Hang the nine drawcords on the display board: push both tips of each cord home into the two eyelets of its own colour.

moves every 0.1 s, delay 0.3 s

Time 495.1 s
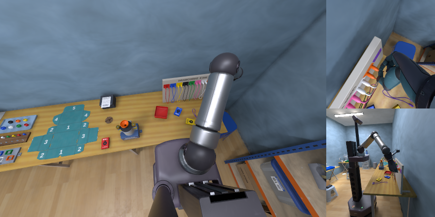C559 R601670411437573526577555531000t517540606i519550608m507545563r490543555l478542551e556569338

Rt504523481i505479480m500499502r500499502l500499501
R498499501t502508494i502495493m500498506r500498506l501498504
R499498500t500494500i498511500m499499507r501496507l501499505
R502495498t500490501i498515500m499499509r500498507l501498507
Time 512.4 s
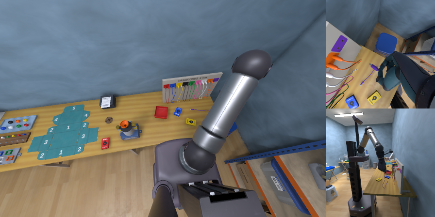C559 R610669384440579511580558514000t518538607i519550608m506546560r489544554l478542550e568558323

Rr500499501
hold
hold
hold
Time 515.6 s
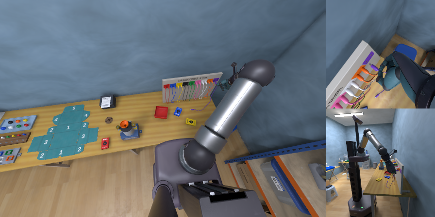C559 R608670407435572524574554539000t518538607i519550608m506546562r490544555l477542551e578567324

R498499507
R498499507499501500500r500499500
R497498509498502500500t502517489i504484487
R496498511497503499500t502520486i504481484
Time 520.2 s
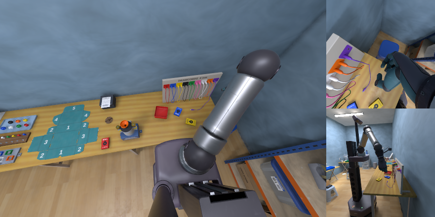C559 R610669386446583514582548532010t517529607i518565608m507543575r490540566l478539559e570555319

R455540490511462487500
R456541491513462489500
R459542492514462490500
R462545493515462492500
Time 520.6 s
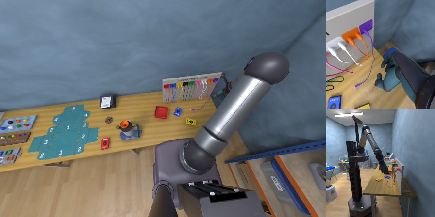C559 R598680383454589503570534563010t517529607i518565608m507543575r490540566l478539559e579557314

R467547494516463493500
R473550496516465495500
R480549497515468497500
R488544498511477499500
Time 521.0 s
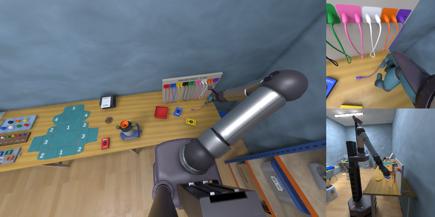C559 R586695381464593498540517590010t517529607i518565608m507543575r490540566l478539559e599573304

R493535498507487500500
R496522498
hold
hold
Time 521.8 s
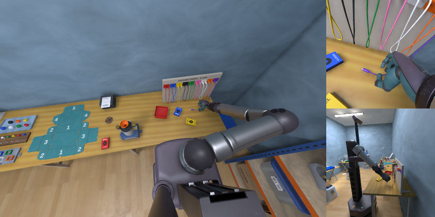C559 R579714380467594502506500600010t517529607i518565608m507543575r490540566l478539559e614601295

R477531500t500503500i500497500m500501500r499500500
R480534500t500504498i501495498m500500499r500500499l501500499
R488530499t500500501i500500501m500500501r500500501l501500500
R493523499t501503498i501495498m500500499r500500499l500500499
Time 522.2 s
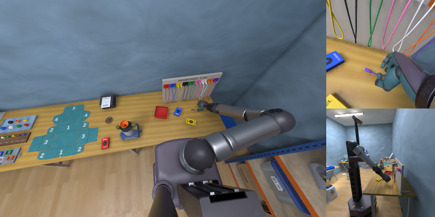C559 R575719380467594502506500600006t518532606i518562607m507544574r490540566l478539559e614605297

R497513499t500498501i500501501m500500501r500500501l500500501
R498506499
hold
Rt499503502i500497502
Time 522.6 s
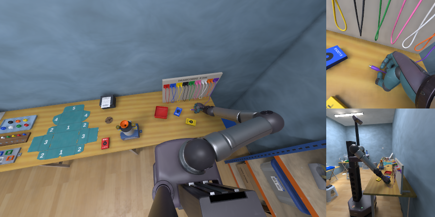C559 R572727380467594502507500600002t518534605i519559606m507544574r490540566l479539559e614613299

hold
Rt499503501
Rt499503500i500495500
Ri500495500
hold
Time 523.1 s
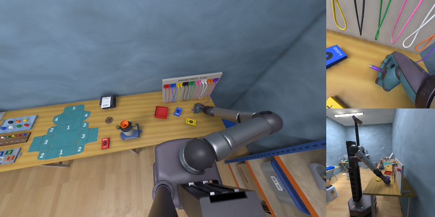C559 R572727381467595502507500600000t518536606i519557608m507543575r490540567l479539560e614613299

Rt500502501i501496500
Rt500498500i500499500
Rt500505497i501494497m500500498r500500498l500500499
Rt501511494i502489493m500500497r500500497l501500497
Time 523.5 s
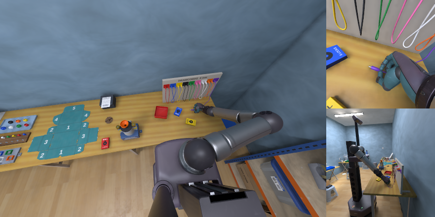C559 R572727381467595502507500600000t518537606i519554608m507543575r490540567l479539560e614613299

Rt502515492i503486491
Ri503487492m500500497r500500497
R499502499m500500497r500500497l501500497
Rm500500497
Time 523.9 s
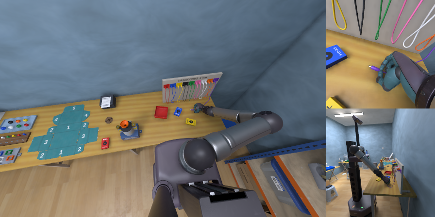C559 R572727381467595502507500600000t518538605i519552606m507543572r490540564l479539558e614613299

Rm500500497r500500497
Rm500500497r500500497l500500498
Rm500500497l500500498
R499499499t503521486i505481486m500500497r500501498l500501498
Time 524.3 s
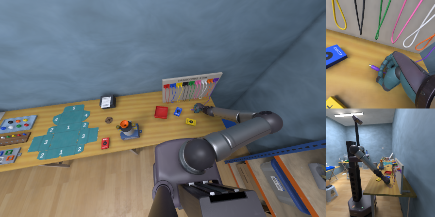C559 R572727381467595502507500600000t518538605i519551606m507544569r490540561l479539555e614613299

R499493499t504527479i506476479m500500497r500501498
R500484499500501500500t504528479m500501498l500501499
R501472500t504527480i506477480m500501498r500501498l500501499
R506459501497507500500t504523484i505479484m500501498l500501498
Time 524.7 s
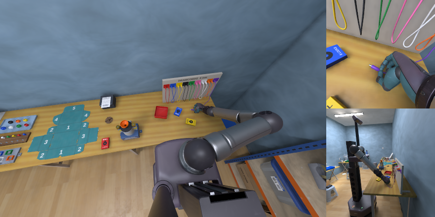C559 R572727380467595502506500600000t518539605i519551606m507544565r490540558l479540552e614613299

R510447502492516501500t503520487i504482487m500500497r500501497
R519439505487526502500t502517490i503485490m500501498l500501498
R527436507484532504500t502515491i503486491r499501499
R536437511483535505500t503518488i504483488r499502500l500501500
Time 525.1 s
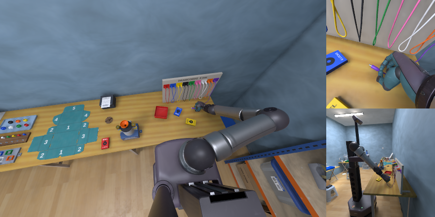C559 R573717381467594501513503599000t518539606i519551607m507545562r490541556l479541551e611600301

R544440513484536507500t503521485i505481485m500500501
R550443517485537508500t503523483i505480483l500500501
R555448518486537510500t503520486i505482486m500499502r500500501l500499501
R557450520487536511500t503518488i504484488m500499503r500499502l501499502
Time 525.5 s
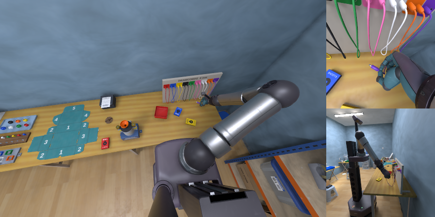C559 R583698383462592497545521587000t518539606i519551608m507546561r490543555l478542550e592570312

R558453521488536513500r500499502l501499502
R556455523490535513500i504483487
R553458526491534514500i504483488
R541467528493531513500t502515491i503487491m500500499r500501499
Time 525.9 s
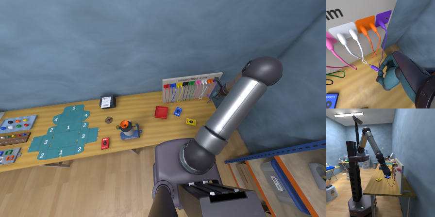C559 R601682389451587501571539558000t518539606i519551608m507544564r490542557l478541552e574561322

R524479529495524511500t501512493i502489493
R508490524497517508500t501511494i502490494m499500501r500500501
R500496517498510504500t500508496i501493496m499500502l500500501
R498498509499506502500t500506496i501494496m500500503r500499502l500500502
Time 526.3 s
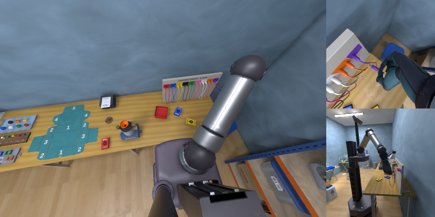C559 R615671398441580513579554528000t518539607i519551608m507544564r490543557l478541552e571567328

Rt500507496i501493496r500499502
Rt501508495i502492495m500500502l501499501
Rt501509495
Ri502491494
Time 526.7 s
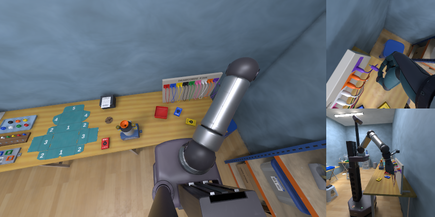C559 R615670403439577517579558519000t518538607i519552608m507544566r490542559l478541554e570570331

Rt501510494
Rt501511494i502490494m500500499r500500499
Ri502490493l500501499
Rt501512493i502489493r500501499
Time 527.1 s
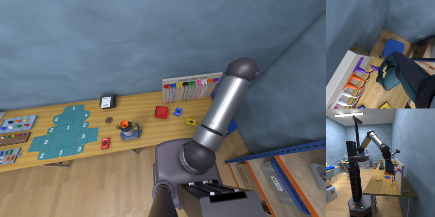C559 R615670403439577518579558519000t518538607i519551608m506544567r490541560l479540554e570570331

Ri502488492m500500499r500501499
Rt501513492r500501499
Rt501514492m500500499l500500499
Rt501514491i502487491m500501499r500500499
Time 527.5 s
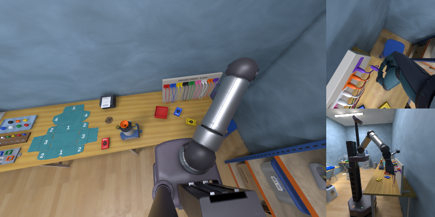C559 R615670403439577518579558519000t518538607i520551608m506544566r490542559l478541553e570570331

Rt501515491m500501498r500500499
Ri503486490r500500498l500501499
Rt502516490
Rm500500499r500501499
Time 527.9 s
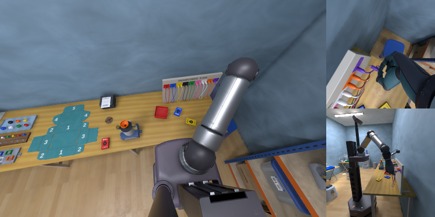C559 R615670403439577518579558519000t518539607i520551608m506545565r490542558l478541552e570570331

Rt502516490
Rl500500499
Rr499500499
hold
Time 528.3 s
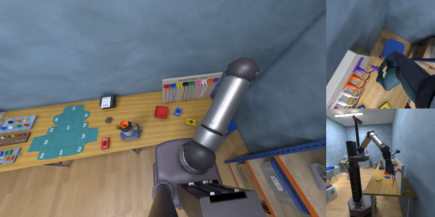C559 R615670403439577518579558519000t518539607i519551608m506545563r490543557l478542552e570570331

R499499504
R498499511499499500500
R498499515
R498500514
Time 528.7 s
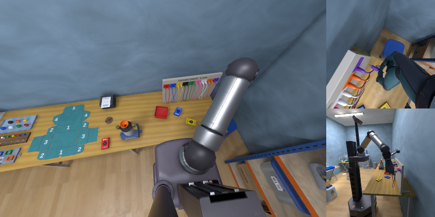C559 R615670404439577518579558519000t518539607i519551608m506545563r489543556l478542551e570570331

R498500511
R498499508
R498499507
R498499507
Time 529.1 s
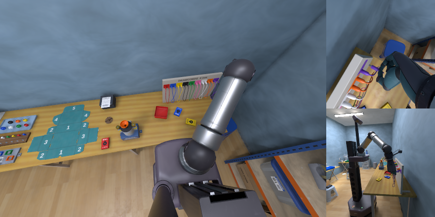C559 R614670408439577516579558519000t518539607i519551608m506545563r489543556l478542551e570573333

R498499507499501499500
R497499508
R497498509498502499500i504485489
R495498511498503500500t502520486i504482486
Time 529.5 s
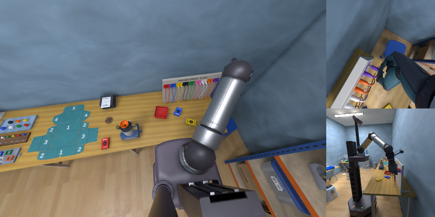C559 R614670410439578516579558519000t518539607i519551608m506545563r489543556l478542551e570575334

R495498512498504500500t503522484i505480484
R494498513498504500500t504525481i506478481
R494497513t504525480i506477480
R493497512
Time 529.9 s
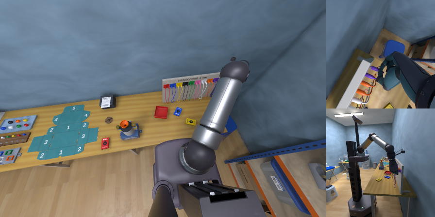C559 R613670413440578516580558515000t518539607i519551608m506545563r489543556l478542551e569577337

R495499507t504525481r500500501l501500501
R497499503502497500500m500500501
R498499502t504525480
R498499502502497500500t504526479i506476479
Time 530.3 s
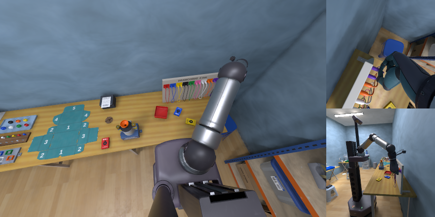C559 R613670414440579516580558512000t518539607i519551608m506545563r489543556l478542551e568578338

hold
Rt504527478i506476478
Rt505527478
Rt505527477i507475477
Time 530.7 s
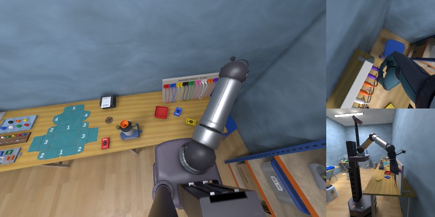C559 R613670413440578516580558515000t518540607i519551608m506545564r490543557l478542552e569577337

Rt505528477
Rt505527478
R498499502t503517487i504485487m500500502r500500502l501499502
R498499501t500500497i500502497m500499507r500498506l500499503
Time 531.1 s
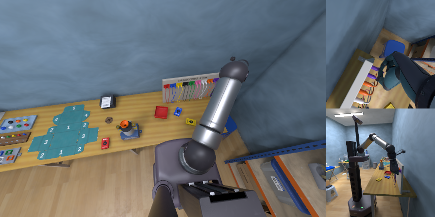C559 R613670413440578516580558516000t518540606i519551608m506545564r490543557l478542552e569577337

R499499500t500490501i499513500m500499509r501496506l501498507
R500497499t499488502i498514500r500498506
R504493496t500488503i498513501m500499504r500500504
R508489491t500495500i499504501m500500502r500500502l500500502
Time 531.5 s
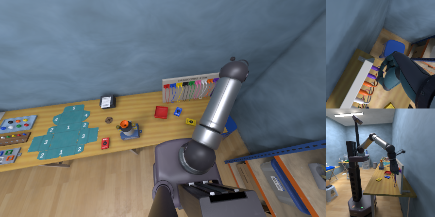C559 R613670413440578516580558516000t518538605i519555606m507544570r490541562l478540555e569577337

R513484483501501500500t500500499r500500502
R516483472r500500501
R518484456502503501500i500499500
R518486445503504501500
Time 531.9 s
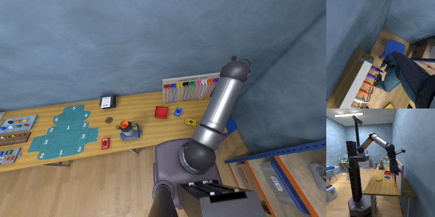C559 R615667411440578516580558516012t517528607i517566608m506543574r490540566l479540559e570575335

R515489444503504501500
R511491453503504500500
R507494468
R504496481
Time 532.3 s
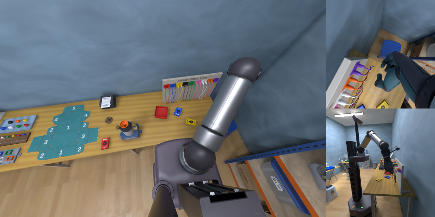C559 R621663397440577520580558514011t517529607i517565608m507544574r490540566l479540560e572565327

R502498491
hold
hold
hold
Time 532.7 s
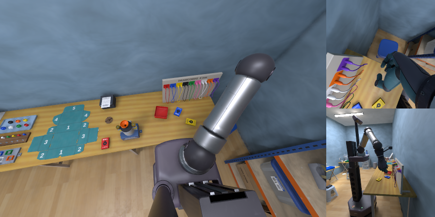C559 R623662389441577523580558514011t517529607i517565608m507544574r490540566l478540560e572561323

R501497488t500498500i500502500
R503495477t498486502i498514501
R505491462t498485503
R507490452t499489501
R507489449
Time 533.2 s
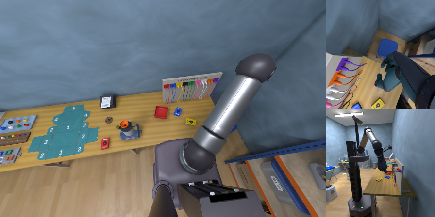C559 R623662387441577523580558514012t517528607i517566608m507544574r490540566l479540560e572559321

R507490450t500499499
R505491460
R504493470
R502495482
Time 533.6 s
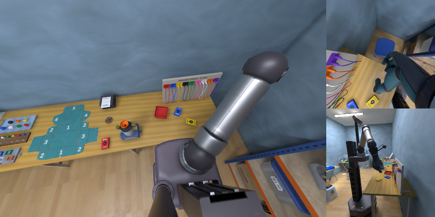C559 R626658372441577523581558514032t516515608i516579609m506544574r490540566l479540560e573553313

hold
hold
hold
hold
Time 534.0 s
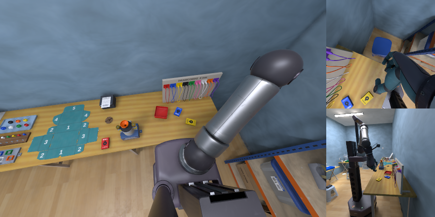C559 R627657365441577523580558514032t516514608i516579609m506544574r490540566l479540560e573550310

hold
hold
hold
hold
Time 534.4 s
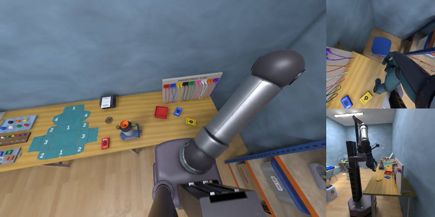C559 R627657364441577523580558514032t516514608i516579609m506544574r490540566l479540560e573550309

hold
hold
hold
hold
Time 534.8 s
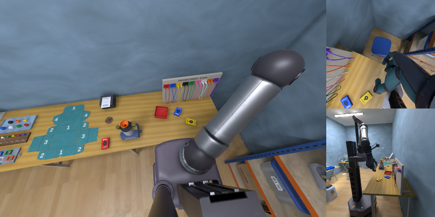C559 R627657364441577523580558514032t516514608i516579609m506544574r490540566l479540560e573550310

done
